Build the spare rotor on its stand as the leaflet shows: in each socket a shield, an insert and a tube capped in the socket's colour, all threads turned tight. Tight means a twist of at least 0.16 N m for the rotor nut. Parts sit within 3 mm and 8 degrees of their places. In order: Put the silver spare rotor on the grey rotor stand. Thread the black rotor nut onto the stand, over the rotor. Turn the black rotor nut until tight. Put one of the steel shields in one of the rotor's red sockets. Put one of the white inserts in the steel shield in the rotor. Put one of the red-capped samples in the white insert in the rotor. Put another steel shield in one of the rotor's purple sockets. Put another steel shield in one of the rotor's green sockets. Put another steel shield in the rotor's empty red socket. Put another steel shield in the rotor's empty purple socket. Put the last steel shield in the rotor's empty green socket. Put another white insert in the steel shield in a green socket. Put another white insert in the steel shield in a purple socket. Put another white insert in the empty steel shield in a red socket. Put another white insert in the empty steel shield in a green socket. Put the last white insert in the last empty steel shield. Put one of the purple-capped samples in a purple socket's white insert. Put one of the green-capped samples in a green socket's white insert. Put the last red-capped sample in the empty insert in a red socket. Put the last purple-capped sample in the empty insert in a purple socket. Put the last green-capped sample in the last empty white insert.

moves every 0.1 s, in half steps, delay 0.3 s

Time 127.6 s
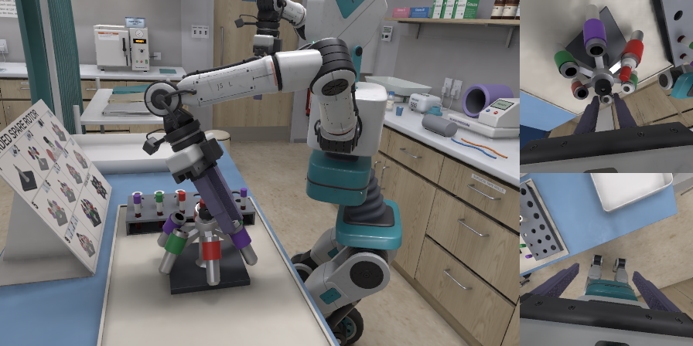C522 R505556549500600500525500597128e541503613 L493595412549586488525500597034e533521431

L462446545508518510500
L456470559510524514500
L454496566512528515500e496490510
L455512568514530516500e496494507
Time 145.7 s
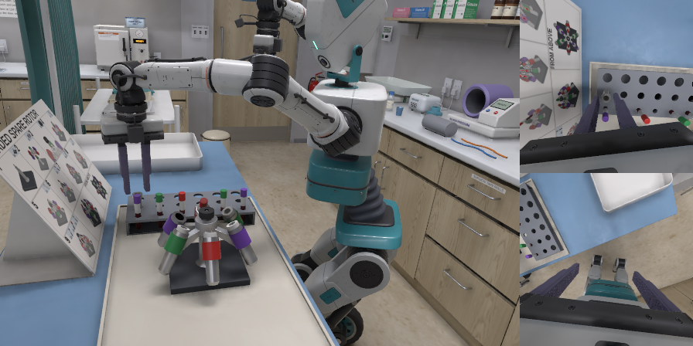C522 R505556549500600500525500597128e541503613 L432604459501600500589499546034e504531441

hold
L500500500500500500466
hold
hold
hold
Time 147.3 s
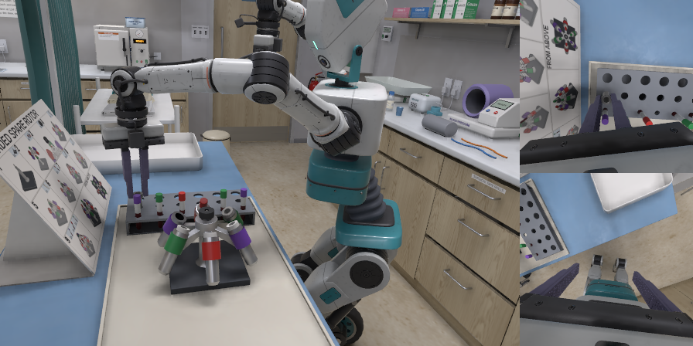C522 R505556549500600500525500597128e541503613 L432603459501600500589499546022e505527444

L521408482505494508500
L539426461506490513500
L558456442508486517500e593500424
L564480436512484519500e605524412
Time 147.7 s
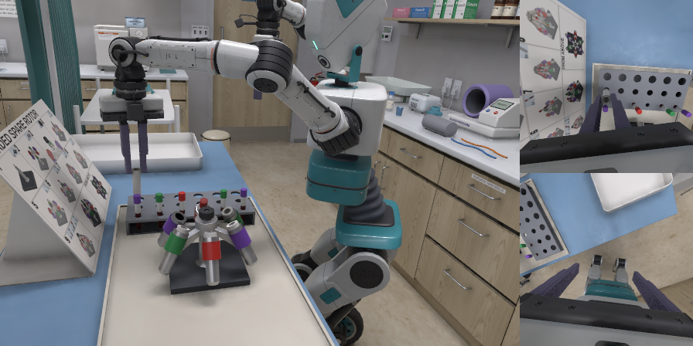C522 R505557549500600500525500597128e541504613 L433584459498600501588501547022e510522444

L560492439512484519500e593548419
L555498443509486515500e581564431
L551498449508488514500e568566444
L546496453506488513500e565550461
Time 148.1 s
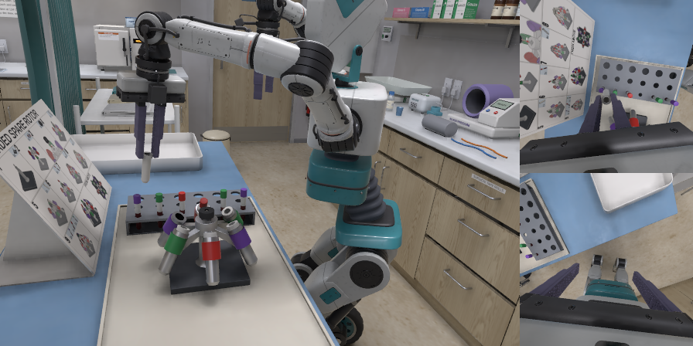C522 R505556549500600500525500597128e541503613 L445575447483598508582510557022e531527426

L543496454507488511500e570526478
L547496452507488511500e578516488
L550496447508488514500e588518492
L551496445508488517500
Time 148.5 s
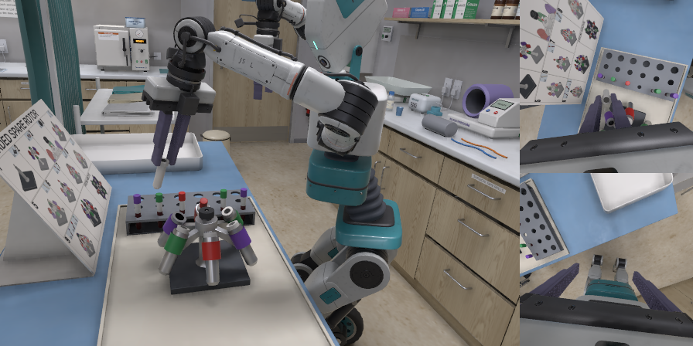C522 R505556549500600500525500597128e541503613 L457574435469594512573516566022e547538417

L555504442510486518500
L554516444511486516500
L539528461509488513500
L521534478505492508500
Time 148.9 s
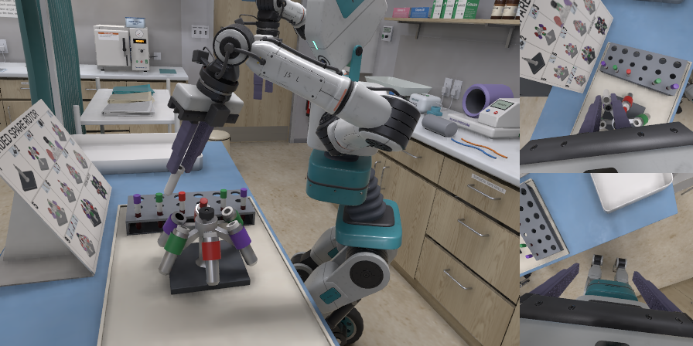C522 R505556549500600500525500597128e541503613 L466574425457589515566520573022e568544416

L508524491
L501508498500500500500
hold
L500500500
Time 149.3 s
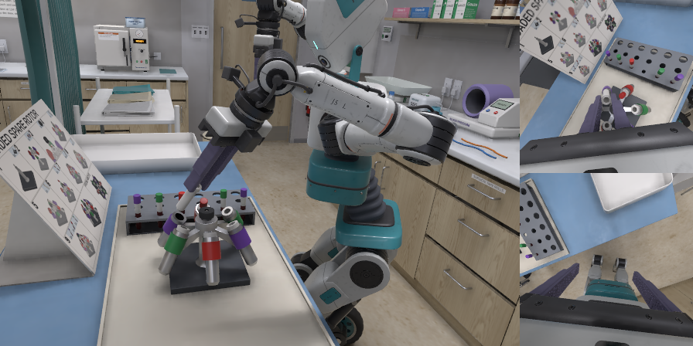C522 R505556549500600500525500597128e541503613 L474580417448584516558521579022e579549418

hold
L497504501
L494508501501500498500
L493512503
L491518504
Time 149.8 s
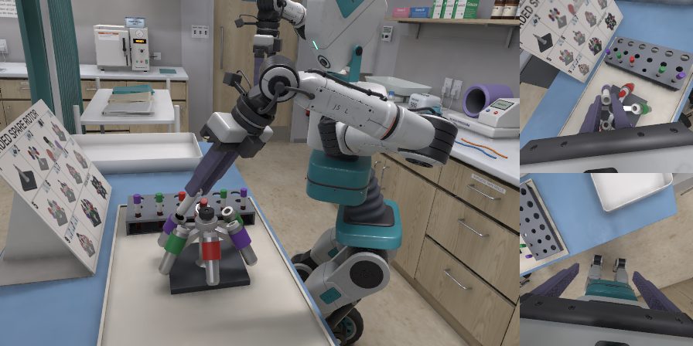C522 R505556549500600500525500597128e541503613 L474580417448584516558521579022e579549417

L483528504
L478538505
L474542507
L475542506
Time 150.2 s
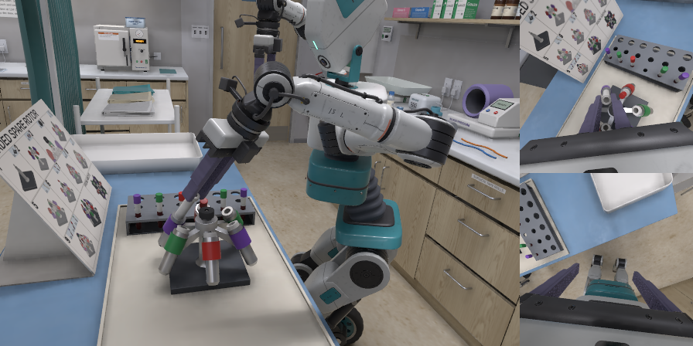C522 R505556549500600500525500597128e541503613 L471585418449584517558520579022e577549417

L479534503
L486524503
L493512500
L497504501
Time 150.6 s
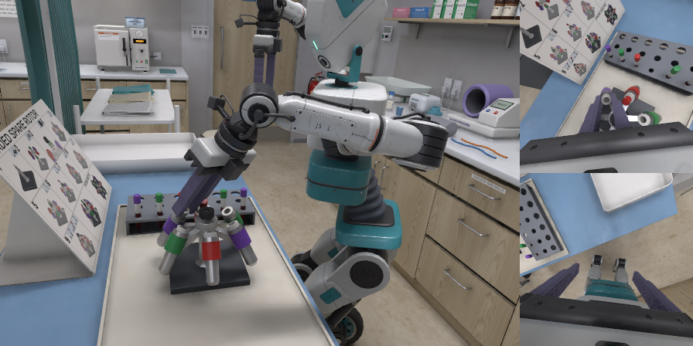C522 R505556549500600500525500597128e541503613 L466593419449584517559520579022e574551415

hold
hold
L499502502498500499512
hold
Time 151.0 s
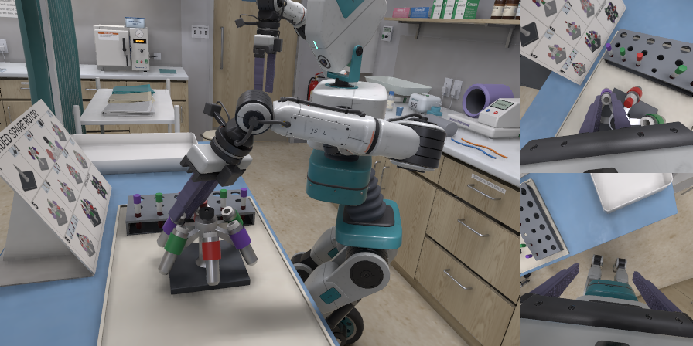C522 R505556549500600500525500597128e541503613 L465595419449584516558520579022e573551415

hold
hold
hold
L500500500
L501490498
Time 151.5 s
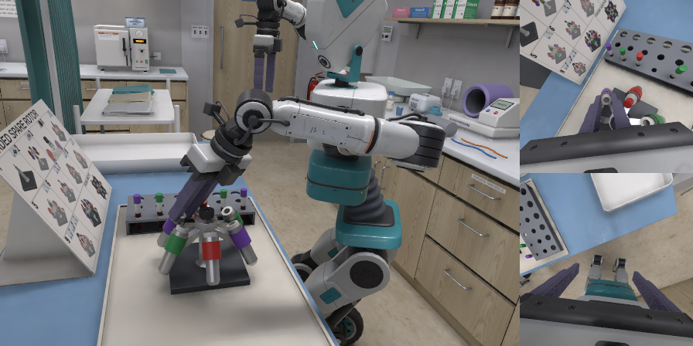C522 R505556549500600500525500597128e541503613 L465595419449585516558520579034e573551415

L503470499
L508446505
L516426515500498496500
L529428533499494487500
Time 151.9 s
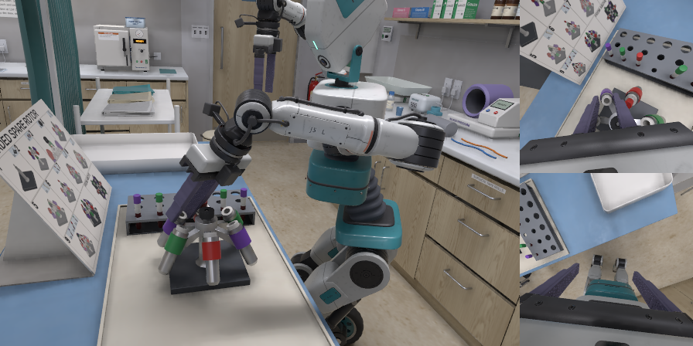C522 R505556549500600500525500597128e541503613 L465592419449585516558521579034e573550415

L544452558497492479500e493456512
L551484577495490473500
L554510583495488471500
L554524586496488469500
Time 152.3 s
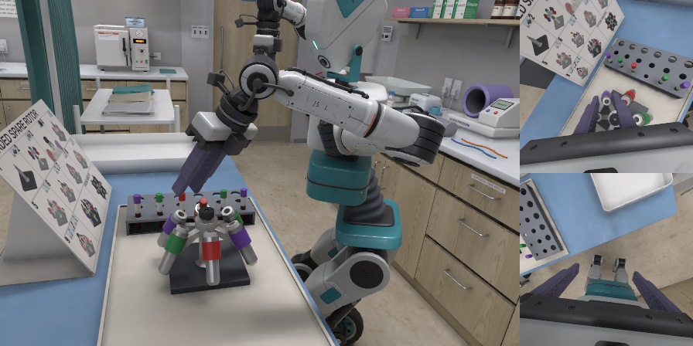C522 R505556549500600500525500597128e541503613 L470579424454588514557518580034e572544417

L554530586496490469500
L553530585496490472500e474458515
L552530587496488472500e468454517
L550534579496488472500
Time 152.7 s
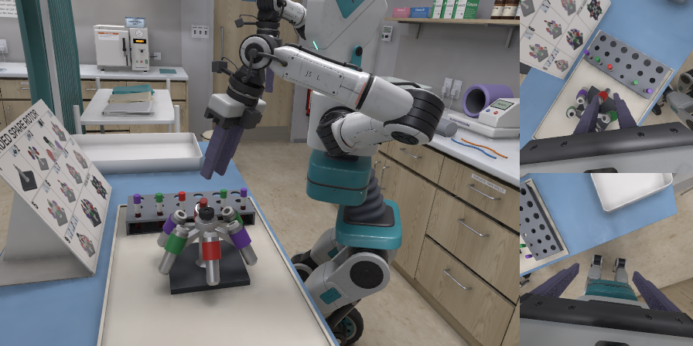C522 R505556549500600500525500597128e541503613 L482581443474596506553509585034e569535420

L538544559499492476500
L523550538499494483500
L512550519
L503546507
